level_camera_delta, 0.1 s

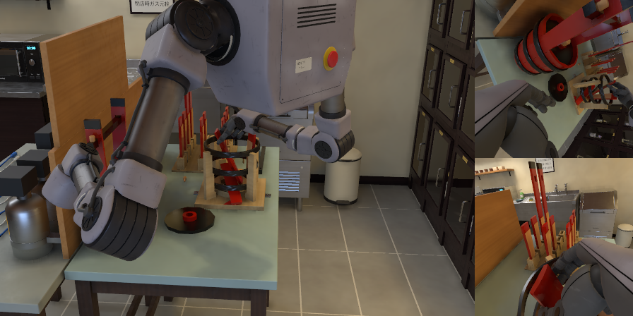R -58 579 1663, -65 76 7, 10 0 100, 38, tips 14 20 124, 23 73 125, 5 75 125, -12 43 56, -28 40 50. L -228 509 1109, 87 8 49, 41 -67 -62, 96, tips 15 12 123, 26 -105 124, 5 -106 125, -16 -106 122, -40 -102 103. Base. Camera 795, 0 37 93, 100 0 0

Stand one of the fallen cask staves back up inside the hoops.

R501496500499499502485t501520495i499491498m500489497r500500500l500499500 L500500500t500500500i500500500m500500500 B500500500
